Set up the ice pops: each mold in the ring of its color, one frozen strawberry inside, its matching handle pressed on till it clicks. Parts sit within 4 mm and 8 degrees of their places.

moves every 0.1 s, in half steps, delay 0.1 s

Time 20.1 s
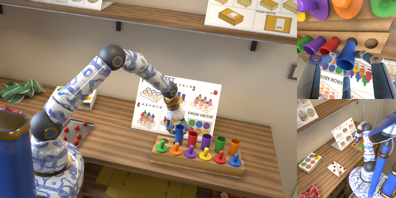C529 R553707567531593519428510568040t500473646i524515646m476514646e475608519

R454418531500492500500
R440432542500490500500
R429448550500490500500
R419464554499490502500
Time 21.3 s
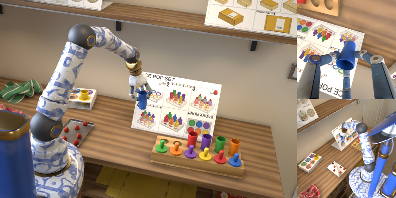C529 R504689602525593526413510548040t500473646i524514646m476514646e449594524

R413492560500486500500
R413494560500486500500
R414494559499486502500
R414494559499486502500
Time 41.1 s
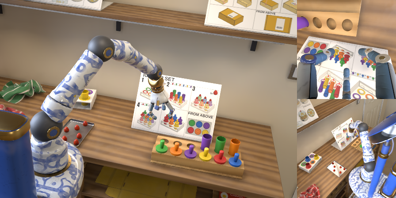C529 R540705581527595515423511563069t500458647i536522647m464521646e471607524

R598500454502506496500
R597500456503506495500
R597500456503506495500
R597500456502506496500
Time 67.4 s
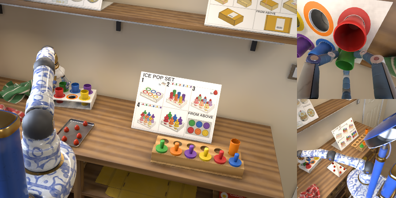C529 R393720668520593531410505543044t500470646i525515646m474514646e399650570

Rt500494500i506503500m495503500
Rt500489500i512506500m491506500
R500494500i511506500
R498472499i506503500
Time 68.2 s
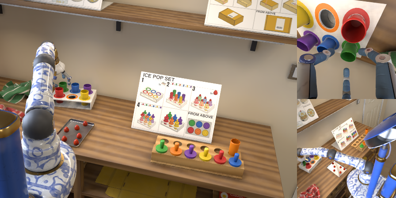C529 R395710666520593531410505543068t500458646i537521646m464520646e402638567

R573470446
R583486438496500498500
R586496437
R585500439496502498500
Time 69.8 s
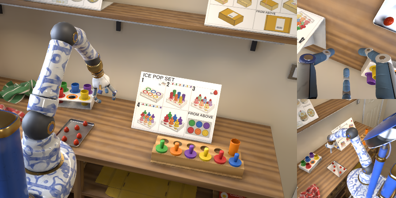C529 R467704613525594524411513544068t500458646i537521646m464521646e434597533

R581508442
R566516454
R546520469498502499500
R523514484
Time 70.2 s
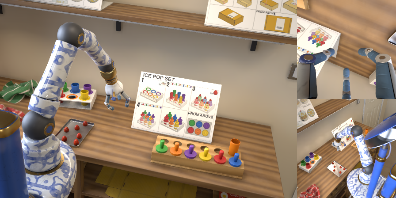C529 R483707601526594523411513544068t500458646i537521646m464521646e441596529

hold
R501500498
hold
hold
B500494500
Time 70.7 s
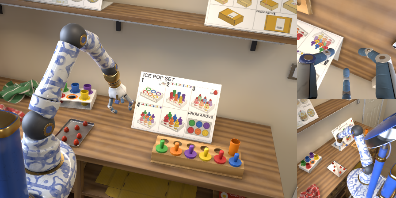C529 R485708600526594523411514544068t500458646i537521646m464521646e441597530

B500482500
B500470500
R505500498500500500500 B500462500
B500456500
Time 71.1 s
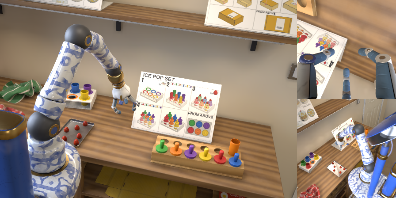C529 R494708598526594522411514544068t500458646i537521646m464521646e453597527

B500453500
B500454500
B500459500
B500468500
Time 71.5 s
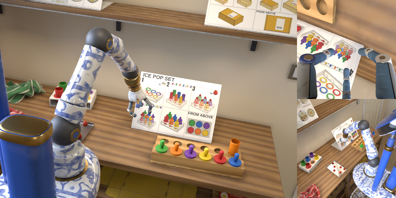C529 R514708593526594522411514544068t500458646i537521646m464521646e472596523

B500479500
B500490500
hold
hold
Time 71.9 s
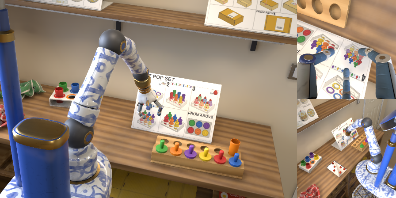C529 R521708591526594522411514544068t500458646i537521646m464521646e477596521

hold
hold
R520488492
R544476483
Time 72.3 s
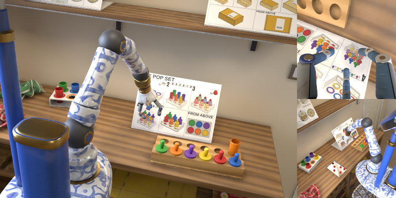C529 R521708591526594522411514544068t500458646i537521646m464521646e478596520

R571478472498500499500
R592486466
R600494464499500497500
R600496462497500496500
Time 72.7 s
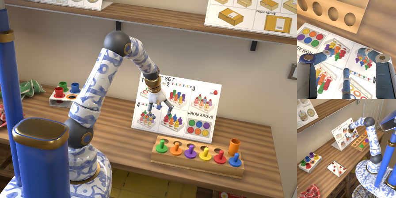C529 R541704584527594521411515544068t500458646i537521646m464521646e486597516

R600498462497502496500
R600500464
R600502462497500496500
R599502461497500496500
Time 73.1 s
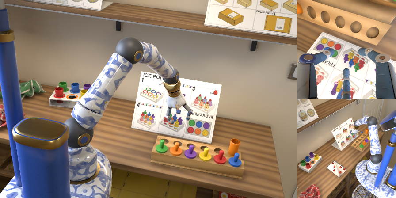C529 R560704576528594520412517544068t500458646i537521646m464521646e497602512

R598502463497502496500
R600500462497502496500
R600500462
R599502461498500495500
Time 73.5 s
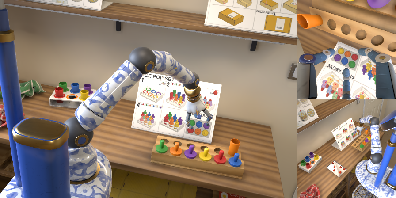C529 R582704567529594517412520544068t500458646i537521646m464521646e509611509

R598504463
R600504464497502496500
R600506462497502496500
R595510464
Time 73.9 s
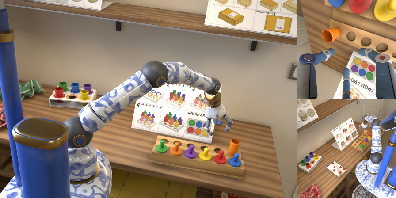C529 R604705559531594515413522544068t500458646i537521646m464521646e520624507

R579516469
R556520480500500496500
R529512490
R508504497
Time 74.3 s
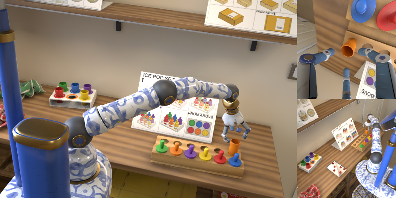C529 R620709553532594515413523544068t500458646i537521646m464521646e527637507

hold
hold
hold
hold
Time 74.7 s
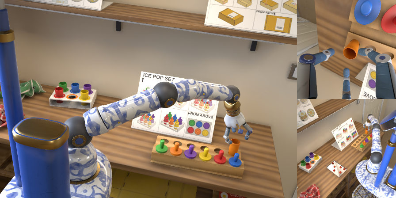C529 R620709553533593514413524544068t500458646i537521646m464521646e527637507

R501516503t500504500i496498500m504498500
R501536503
R502542501i496498500
R500536500t500504500i496498500m504498500
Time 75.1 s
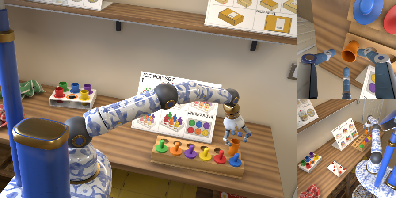C529 R620715553533593514413524544061t500461646i533519646m467519646e528640508

R500528500i496498500m504498500
R500518500t500504500i496498500
R500508500t500504500i496498500m504498500
Ri496498500
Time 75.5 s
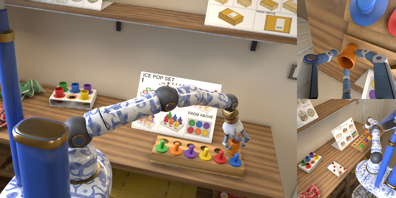C529 R620720553533593515413524544052t500466646i529517646m471517646e529642508

Rt500504500i496498500m503498500
Ri496498500m503498500
Rt500503500i496498500m503498500
Rt500504500i496497500m503498500
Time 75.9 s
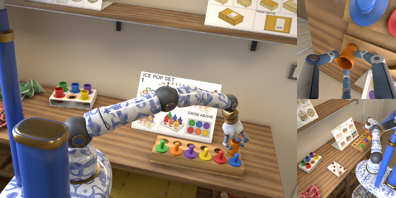C529 R620720553533593515413524544044t500469646i525515647m474515646e529642508

Rt500501500i498499499m502499499
Rt500504499i493496498m507496498
R500496500t500508497i488493495m512493495
R500472500t500510496i486492494m514492494
R497442501m513493495
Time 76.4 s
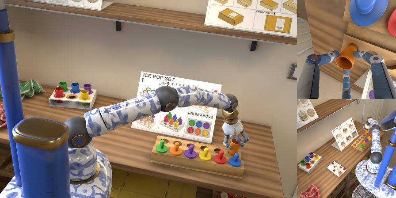C529 R620719553533593514413524544041t500470646i524514646m475514646e528641508

R489416504500498500500t500509497
R480402508500494500500
R461402517499492502500
R444412524499492502500
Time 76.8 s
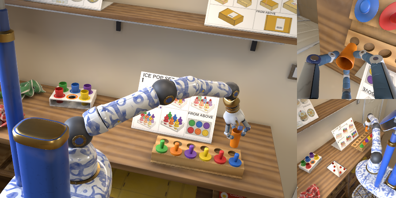C529 R617700554533593516412524541041t500471646i524514646m475514646e524629507

R426430533500492500500
R413448538500490500500
R404466543499490502500
R401480545499490502500
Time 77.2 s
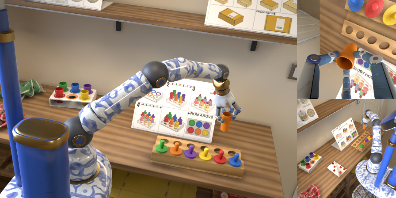C529 R600686562532593518410525536041t500471646i524514646m475514646e512612506

R401492545499490502500
R399496544499490502500
R399498544499488502500
R399498544499488502500
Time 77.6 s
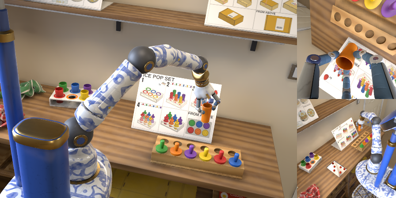C529 R578684572531593520407525528041t500471646i524514646m475514646e500601507

R401498545499488502500
R399498544499488502500
R399498544499488502500
R399498544499488502500
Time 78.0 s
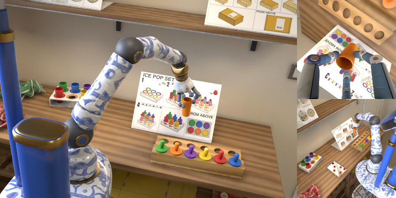C529 R553684584529593523405525519041t500471646i524514646m475514646e489596508

R401500545501488503500
R401500544501488503500
R401498544499486502500
R399498544499486502500
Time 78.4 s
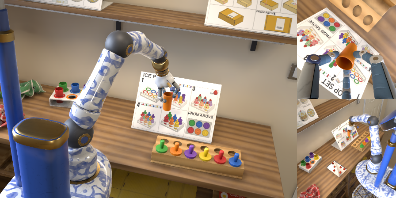C529 R534683592526593525404524511041t500471646i524514646m475514646e481593511

R399498544499488502500
R401498544500488500500
R401498544500486500500
R399498544499486502500
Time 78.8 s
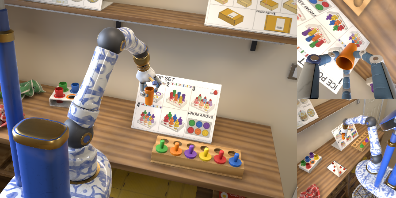C529 R511683603524593527403524502041t500471646i524514646m475514646e475592514

R399498544501488503500
R401498545502488501500
R401498544500486500500
R401498544500486500500
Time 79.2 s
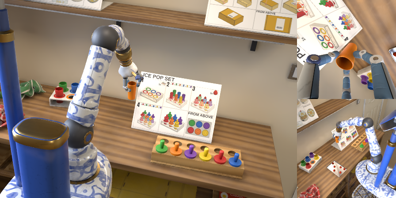C529 R486683614520593529403524491041t500471646i524514646m475514646e470594520

R400500543499488502500
R399498544502488501500
R401498545502488501500
R400498543500490500500
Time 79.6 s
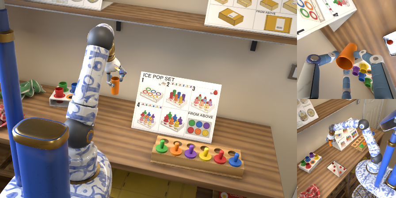C529 R467682623518593531404524483041t500471646i524514646m475514646e464598528

R400498543502490501500
R401498545502490501500
R401498544502490501500
R401502544502490501500
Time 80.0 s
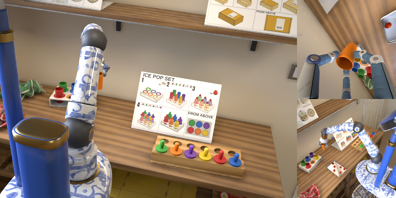C529 R445682633515593532406524476041t500471646i524514646m475514646e456605538

R401506544502490501500
R401512544500490500500i486494494
R404522543500490500500
R412534540502492501500
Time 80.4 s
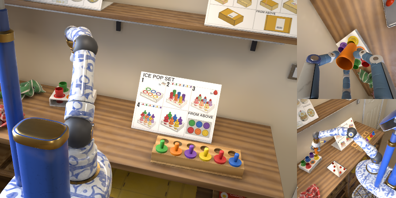C529 R423684643513594532408524469041t500471646i524514646m475514646e444618549

R438546528504494502500
R465550517502496501500
R488530507502498501500
R496510503
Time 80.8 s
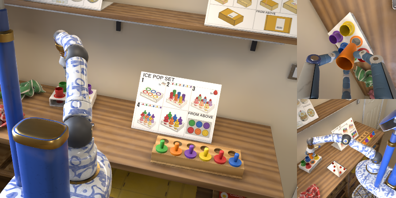C529 R411694648512594533409523465041t500471646i523514646m475514646e437627554

hold
hold
hold
R500528500
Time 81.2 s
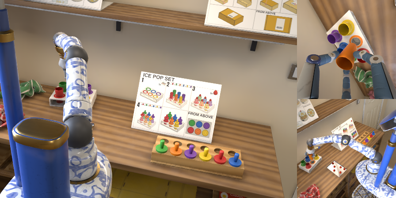C529 R411694649511593534409523465041t500471646i523514646m475514646e438627554

R498556499497500501500
R500566500
R500564500497500501500
R501562498
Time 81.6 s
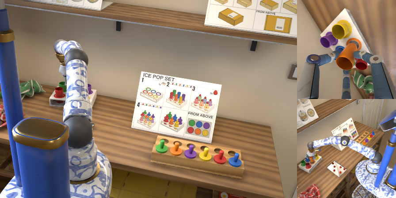C529 R411708649511594532409522465041t500471646i523514646m475514646e437632556

R500558500
R500546500
R500532500i487492495m513495496
R501516498
